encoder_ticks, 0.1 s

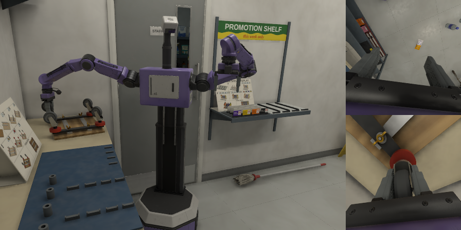R joints 139 53 -67 58 45 -75 12, 206 -803 107, 0 0 -100, 98 21 0, 35. L joints 152 68 55 97 58 142 151, 437 391 357, 0 0 -100, 0 100 0, 94. Torso joints 778. Base. Camera 1627 372 550, -94 -19 -27, -21 98 2
3632,2648,1280,2712,2564,1194,2186,35,3772,2823,2670,3156,2705,3669,3764,94,778,0,0,2048

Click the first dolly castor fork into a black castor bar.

3625,2652,1288,2715,2561,1206,2182,0,3771,2823,2670,3156,2705,3668,3764,94,778,0,0,2048
